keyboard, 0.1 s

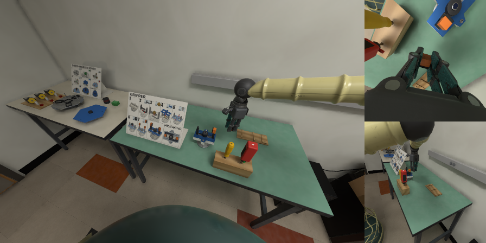R 275 474 493, 1 100 0, -4 0 100, 20. Base. Camera 658, 0 66 75, 100 0 0

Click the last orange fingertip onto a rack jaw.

> a24 r5 w6 e3 x20
